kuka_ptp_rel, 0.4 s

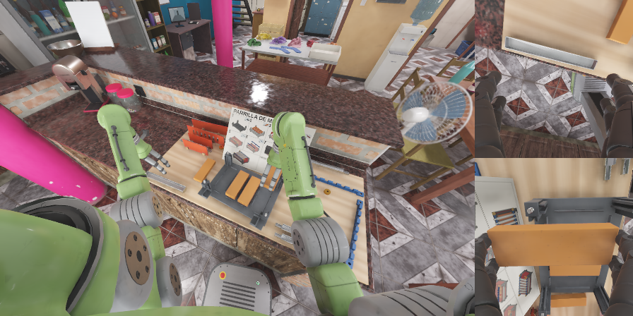R joints -17 -9 92 34 113 156 -31, 500 -72 1113, 1 0 -100, -94 33 -1, 126, tips 18 -81 142, 18 80 143, -18 80 143, -18 -81 142. L joints 36 -7 90 33 67 -156 121, 440 458 1114, 0 0 -100, 0 -100 0, 126, tips 18 74 147, 18 -74 147, -18 -74 147, -18 74 147. Torso joints 830. Base. Camera 108 15 1671, 62 11 -78, 17 -99 0

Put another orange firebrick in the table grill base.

R: PTP_REL {A1 -5.93, A2 -10.60, A3 -5.69, A4 13.59, A5 6.01, A6 -7.01, A7 11.95}
L: PTP_REL {A1 -0.09, A2 0.47, A3 0.86, A4 -1.17, A5 0.49, A6 -0.59, A7 0.59}
SET_torso({t1 -4.9})
